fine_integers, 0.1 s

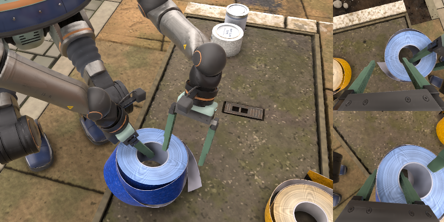R 389 150 105, 3 43 -90, 100 3 5, 58. L 499 203 174, 22 -36 -91, -82 -58 3, 80. Camera 844 -43 794, -58 33 -75, 49 87 0
38926,14969,10539,-19482,-20378,-4950,5785,49863,20251,17449,25514,-13089,5420,8000

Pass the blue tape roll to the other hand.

39135,14984,10792,-19503,-20495,-5143,1779,49750,19588,15609,25126,-12743,5953,8000
